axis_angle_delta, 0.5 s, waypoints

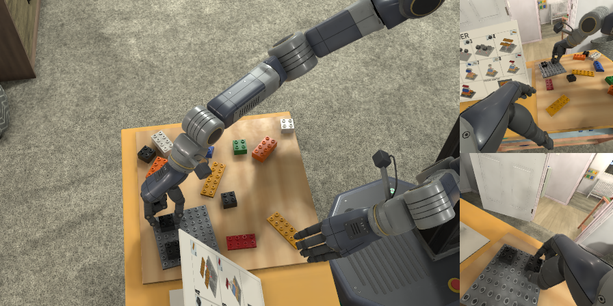R 716 -63 36, 5 36 -93, 99 -10 1, 16, tips 17 25 124, 15 66 125, 7 45 62, -10 43 56, -22 41 51. L 430 120 119, 1 -43 -90, -100 -1 0, 96, tips 15 12 123, 21 -106 124, 4 -106 125, -13 -107 122, -28 -104 102. Base. Camera 799 536 1103, -21 -55 -81, -93 37 0

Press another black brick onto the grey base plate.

right position: 0.1 0.0 -0.1; rotation: 0.01 -0.13 0.99 2.3; gripper: 0.1; thumb: 0.0 1.5 -0.3; index: 0.2 -1.4 -0.4; middle: 0.0 0.0 0.0; ring: 0.0 0.0 0.0; little: 0.1 -0.1 0.1
left position: 0.0 0.0 0.0
base: 0.0 0.0 0.0
